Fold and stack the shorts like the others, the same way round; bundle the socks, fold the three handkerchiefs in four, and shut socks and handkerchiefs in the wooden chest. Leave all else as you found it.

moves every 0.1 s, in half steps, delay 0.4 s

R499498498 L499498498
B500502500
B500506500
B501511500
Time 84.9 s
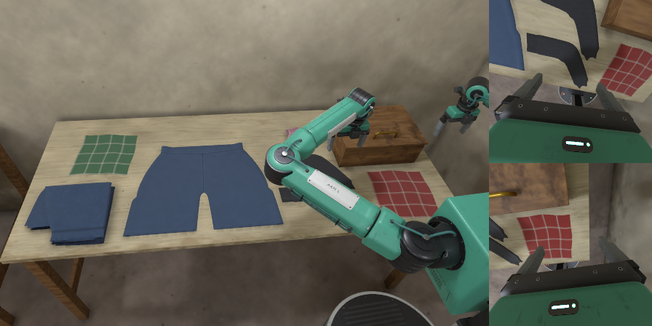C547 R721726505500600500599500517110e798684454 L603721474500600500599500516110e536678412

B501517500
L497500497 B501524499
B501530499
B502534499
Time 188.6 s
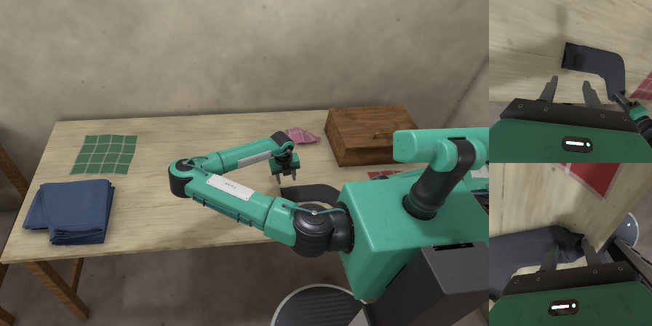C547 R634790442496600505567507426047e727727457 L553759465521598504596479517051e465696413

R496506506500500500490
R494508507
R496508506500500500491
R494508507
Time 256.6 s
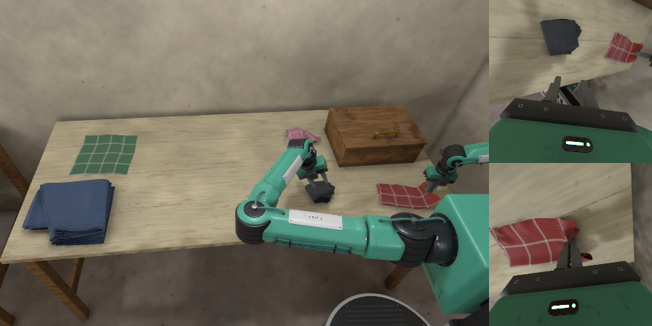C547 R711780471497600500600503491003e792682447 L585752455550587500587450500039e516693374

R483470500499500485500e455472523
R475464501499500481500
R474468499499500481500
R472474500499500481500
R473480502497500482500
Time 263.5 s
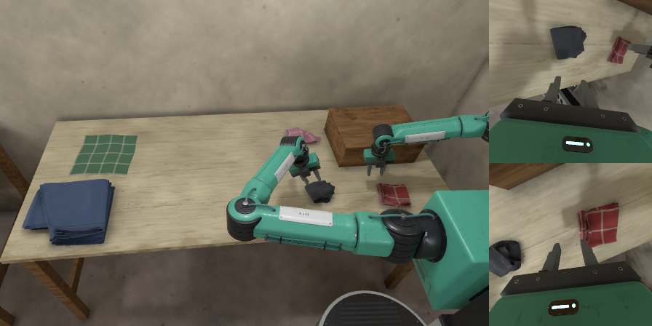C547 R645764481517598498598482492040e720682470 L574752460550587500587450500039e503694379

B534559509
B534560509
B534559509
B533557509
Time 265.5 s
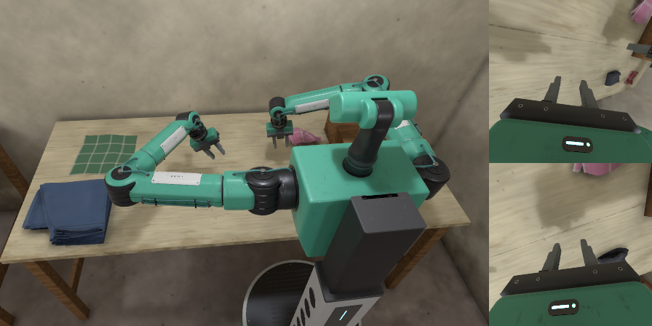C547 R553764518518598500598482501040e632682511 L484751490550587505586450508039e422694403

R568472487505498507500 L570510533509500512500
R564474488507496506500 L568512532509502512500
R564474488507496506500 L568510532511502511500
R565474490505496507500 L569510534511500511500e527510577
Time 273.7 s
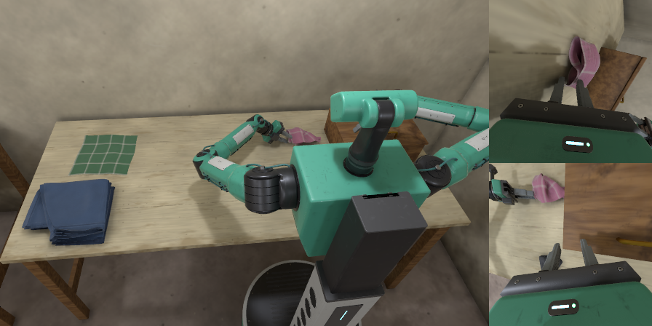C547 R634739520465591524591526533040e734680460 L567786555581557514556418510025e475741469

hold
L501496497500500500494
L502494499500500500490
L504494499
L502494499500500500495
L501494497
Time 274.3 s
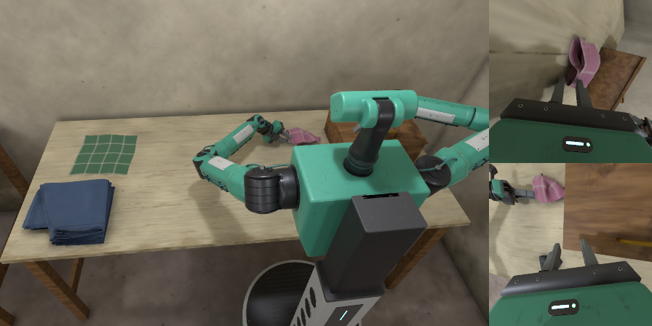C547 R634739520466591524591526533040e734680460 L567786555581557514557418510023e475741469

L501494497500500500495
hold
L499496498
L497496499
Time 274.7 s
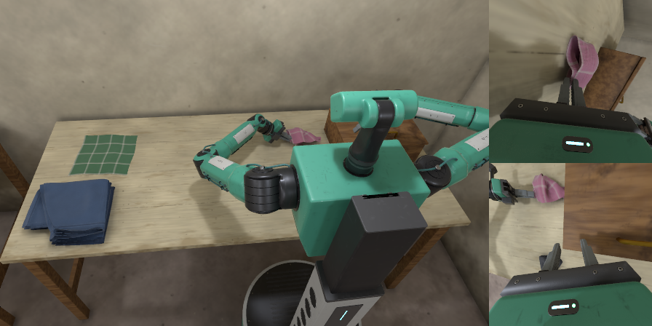C547 R634739520465591524591526533040e734680460 L568786555581558514557418510005e476741469

L497494497
L497494497
L494494496
L492494495
L491492493499498503500
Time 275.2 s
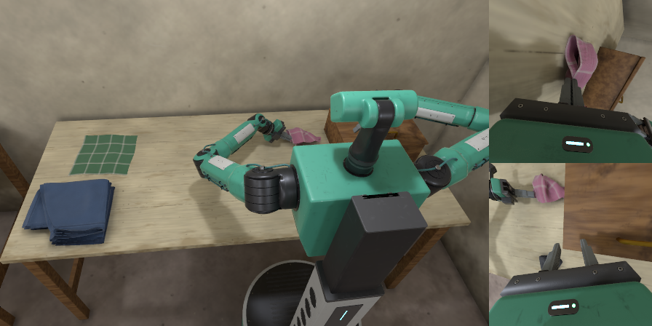C547 R634739520465591524591526533040e734680460 L569785555581558514557418510002e476741469

L488488492500498504500
L483484489500498504500
L478482487500496504500
L477480485500498504500
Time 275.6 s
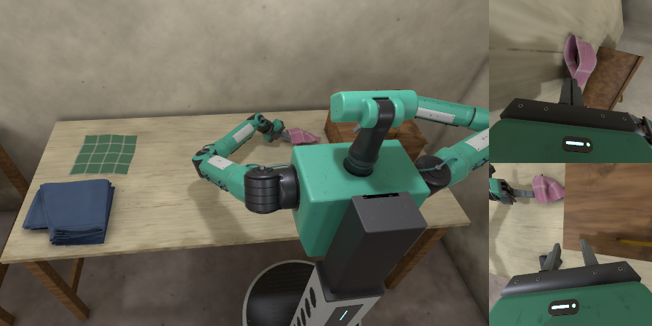C547 R634739520465591524591526533040e734680460 L567784555580558514557418510002e474740469

L473476485500498504500
L470472484500498504500
L468470482500498504500
L469470482500498504500
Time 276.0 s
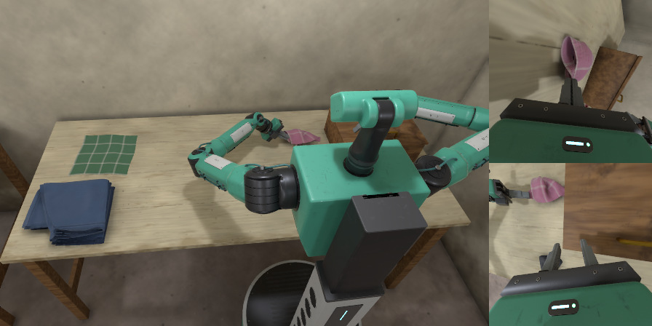C547 R634739520465591524591526533040e734680460 L564781552578561516560421512002e468737467

L480480486499498503500
hold
hold
hold
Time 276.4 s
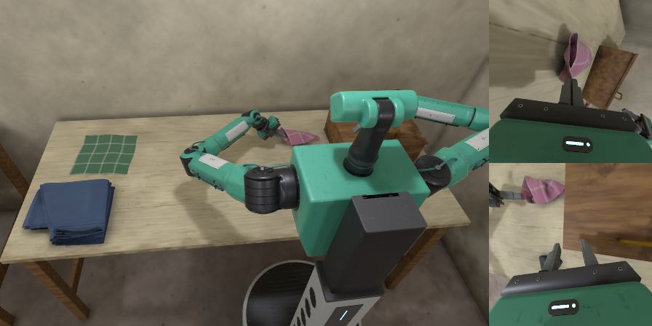C547 R634739520465591524591526533040e734680460 L558776550576563517562423513002e463733465

hold
hold
R493492488495510504500 L495480493496492506500e490476506
R490488478490518506500 L490460491491486510500e481458507
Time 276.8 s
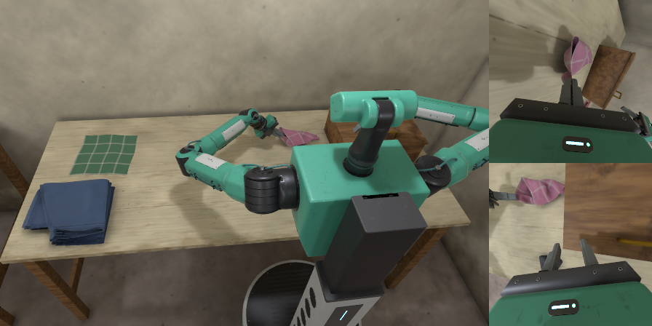C547 R634739520466591524591526533040e734680460 L556774548575564517563423514002e461732464

R488486475488522507500 L487450488489484511500e481454507
R486486475488522507500 L488454485489484511500e483456506
R484488476487522505500 L486454486489482511500
R485490478487520505500 L486452486489482511500
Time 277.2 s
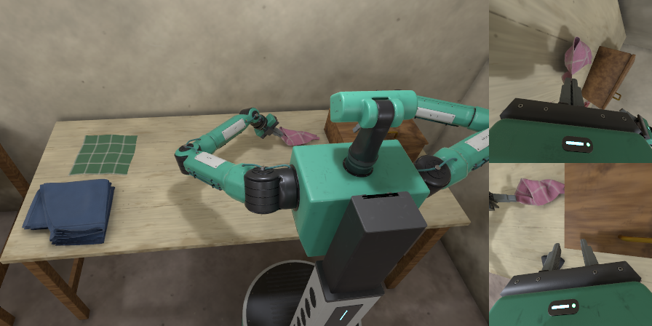C547 R633738518465591522592529526040e734680460 L555770548571567519564426520002e458727465

R484490480488520507500 L486452486489484511500
R482492481488522507500 L485452484489484511500
R480492482488522507500 L485452482489484511500
R478494483488522507500e490490514 L483452483489482511500
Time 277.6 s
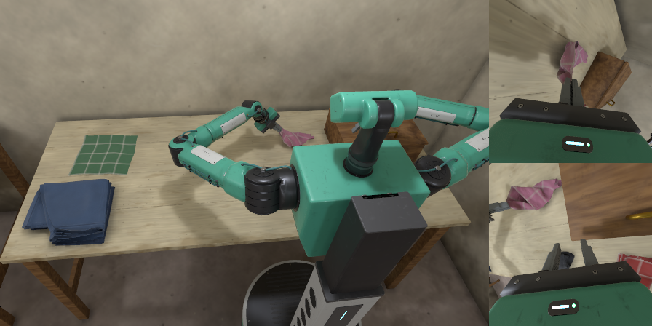C547 R630736513464591519593535507040e733679461 L552760545563574522566433535002e454717465

R479494484488522507500e489490515 L482452481490482512500
R478494487488520507500e490490514 L483452479489484511500
R477498490488520507500e489492517 L483452479489484511500
R476498492488522507500e488496520 L484450480487482511500
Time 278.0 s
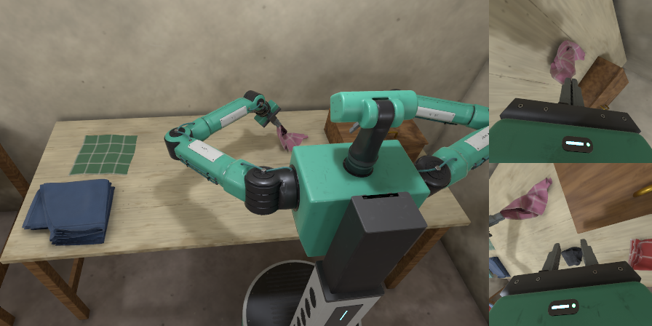C547 R627735510463591517592539491040e732679462 L549751542555580523566441547002e452711466

R475498490484522508500 L483448479486480508500
R473498491480522510500 L483448477484478502500
R471500492476522511500 L479446474482476498500
R469500492476520511500 L479444472480474499500
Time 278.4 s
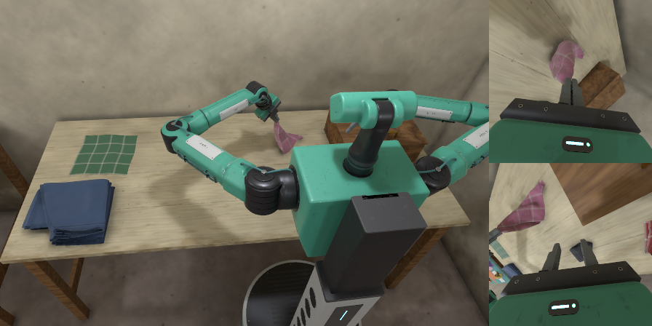C547 R622734508461591515587542473040e730677465 L546741538545586523563450559002e450703466

R469502492479520512500 L480442471480474499500
R468502495479522512500 L480442471482476498500
R466504496476522511500 L480444469482476498500
R464504496476522511500 L477444468480474499500
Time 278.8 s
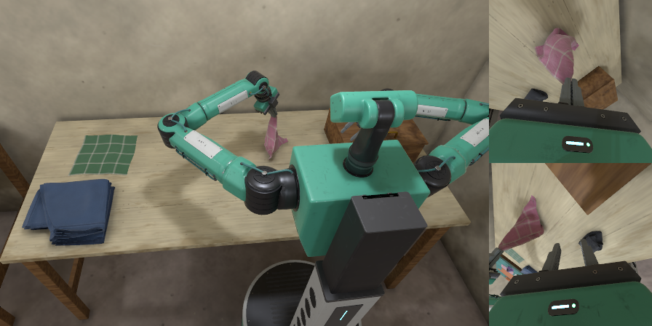C547 R615734506455589506576541450040e727677470 L541729533540590519550461577002e448694465

R464506496477522513500 L480448469481476501500
R463506497477522513500 L482452470483476500500e495466491
R464508501479522512500 L483456472482476498500e495474491
R462508502478522510500 L483460472482476498500e495480491
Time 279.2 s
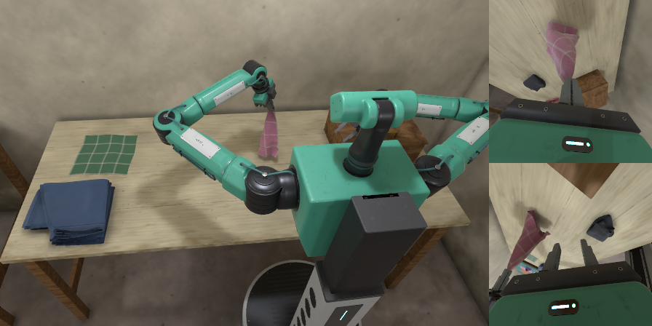C547 R609735506449586500564538434040e725678473 L537718527538591515536471589002e447689463

R460510502476522511500 L486464473486478497500
R458510503477522513500e477508524 L487466473488482496500
R457510506479522512500 L487468473490482495500
R457512506478522510500 L488468475492482495500
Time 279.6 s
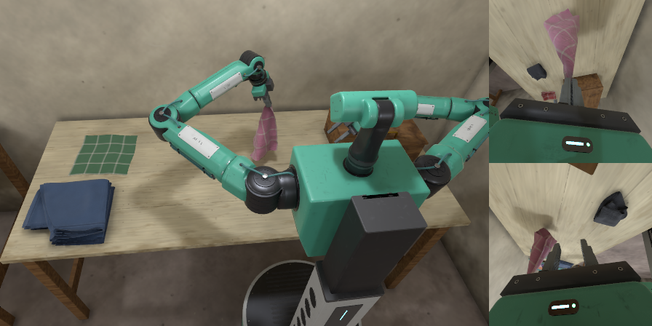C547 R601737506441581495549530418040e721679478 L533708521536593509518483597002e445683461

R455512506476522511500 L491470476492484495500
R456514508477520513500 L492478479489484494500e491488486
R456516513479522512500 L494484485489484494500
R457516510478520510500 L498488488492484495500
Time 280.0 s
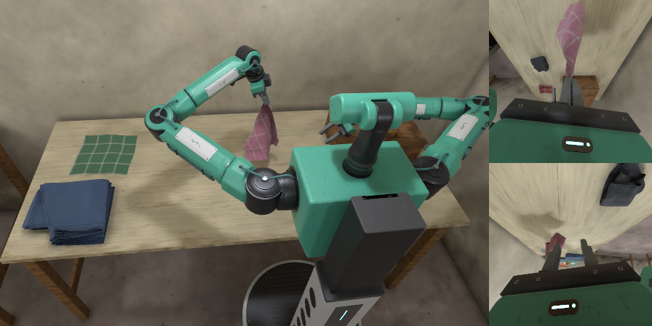C547 R591740508432573491530516406040e715682484 L530700515538592507502492600002e442680456

R472510506488512507500 L499494492495490498500
R490500502497504503500
hold
hold
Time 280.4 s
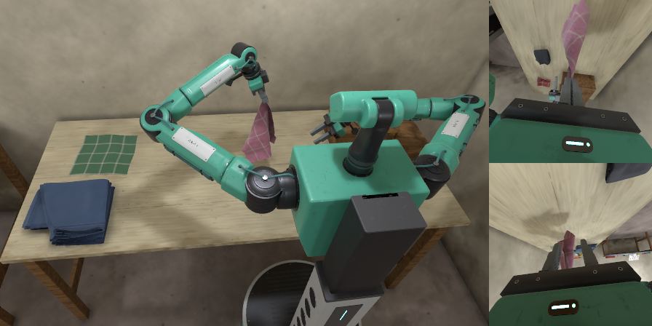C547 R582743510426566490516503401040e711684489 L529697512541591505491499600002e440678454

hold
hold
hold
L501498497
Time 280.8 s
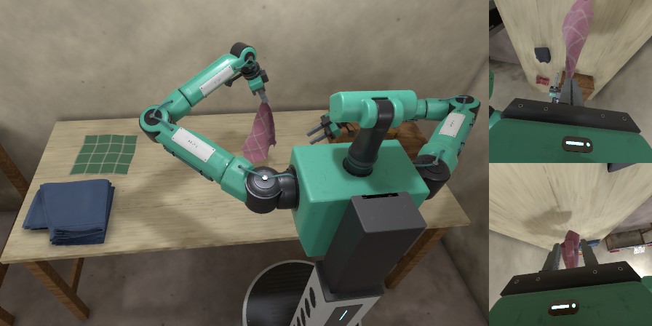C547 R580744510424564490512500401040e709686491 L529696512542591505488500599002e440678453

hold
hold
hold
hold
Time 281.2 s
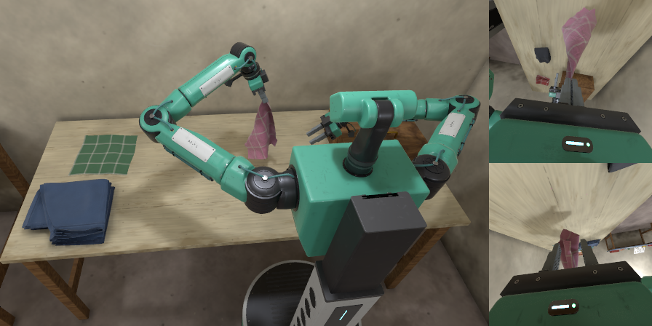C547 R580744510424564490513500401040e709686491 L529697512542591505488500599002e440678453

hold
hold
hold
hold
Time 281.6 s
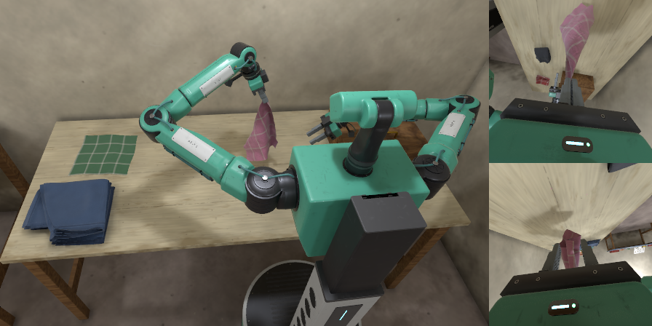C547 R580744510424564490513500401040e709686491 L529696512542591505488500599002e440678453

hold
hold
hold
hold
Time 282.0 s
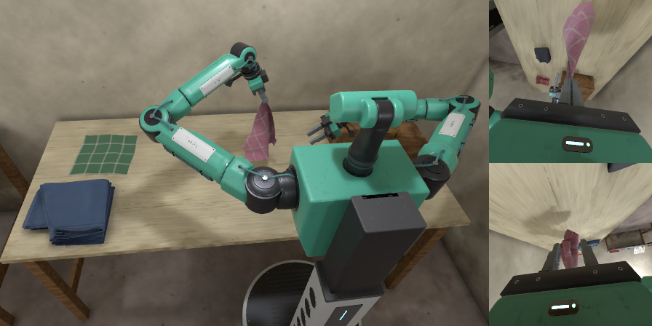C547 R580744510424564490513500401040e709686491 L529696512542591505488500599002e440678453

hold
hold
hold
hold
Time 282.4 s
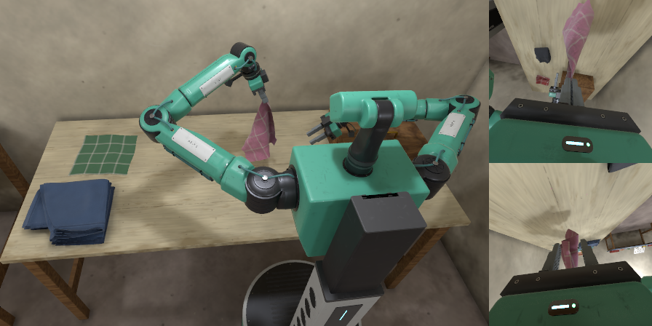C547 R580744510424564490513500401040e709686491 L529696512542591505488500599002e440678453

hold
hold
hold
hold
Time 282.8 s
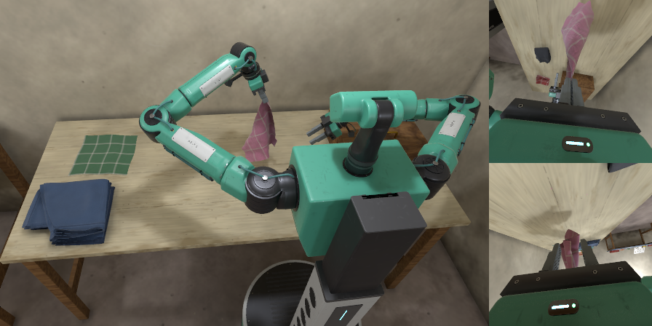C547 R580744510424564490513500401040e709686491 L529696512542591505488500599002e440678453

hold
hold
hold
hold
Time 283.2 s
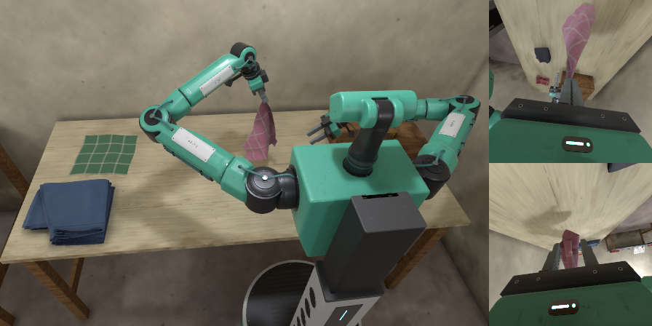C547 R580744510424564490513500401040e709686491 L529696512542591505488500599002e440678453

hold
hold
hold
hold
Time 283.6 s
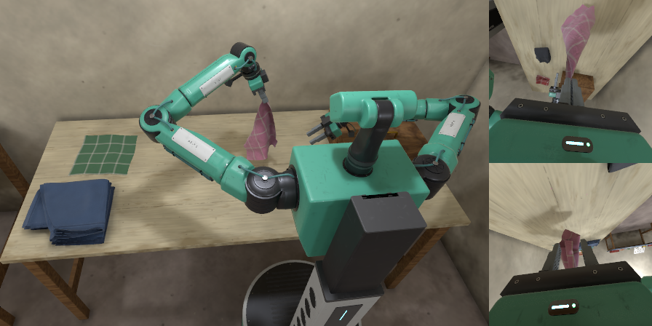C547 R580744510424564490513500401040e709686491 L529696512542591505488500599002e440678453

hold
hold
hold
hold
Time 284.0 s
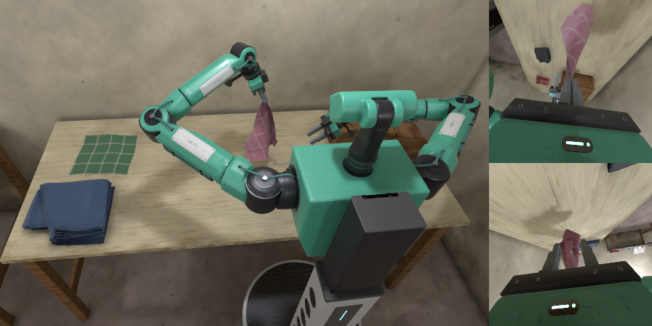C547 R580744510424564490513500401040e709686491 L529696512542591505488500599002e440678453

hold
hold
hold
hold
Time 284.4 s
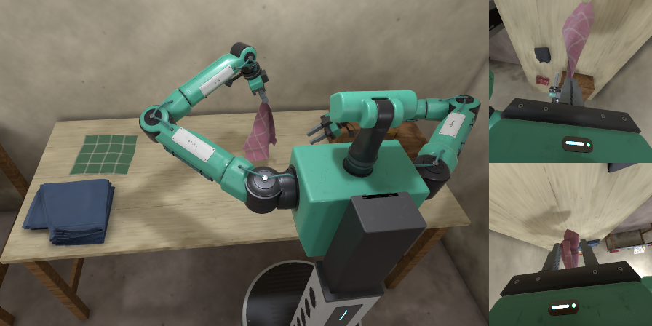C547 R580744510424564490513500401040e709686491 L529696512542591505488500599002e440678453

hold
R491500488500514500500
R481500477502526499500
R477498473502528499500
R479498474500526500497e475462514
R479500474498526501500
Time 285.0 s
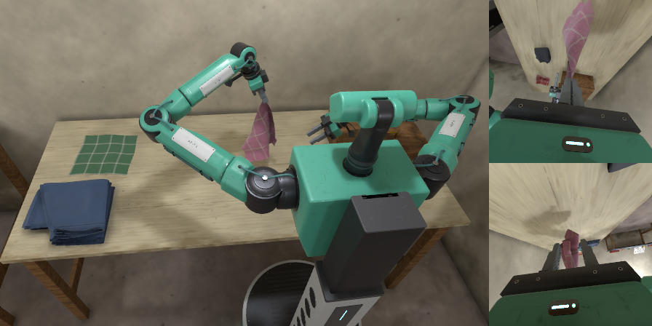C547 R580744510424564491511500401040e709686491 L529696512542591505488500599002e440678453

R480502476498528501500
R480502480500530500500
R478502483502530499500
R478500483502530499500e471556520
